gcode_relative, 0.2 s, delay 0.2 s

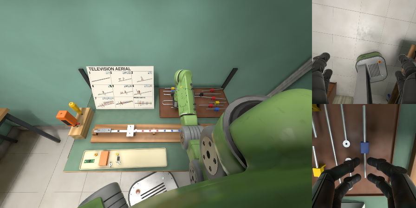R 471 -364 57, 0 0 -100, -91 41 0, 11, tips 19 -13 147, 18 14 147, -18 14 147, -18 -14 147. L 20 540 135, 0 0 -100, 96 -28 0, 126, tips 18 74 147, 18 -74 147, -18 -74 147, -18 74 147. Base. Head -25 55. Camera 97 -31 753, 52 -24 -82, -42 -91 0

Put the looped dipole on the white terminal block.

T1 G91 G1 X-0.6 Y-0.2 Z-7.3 A0.0 B0.0 C0.0 S11.5
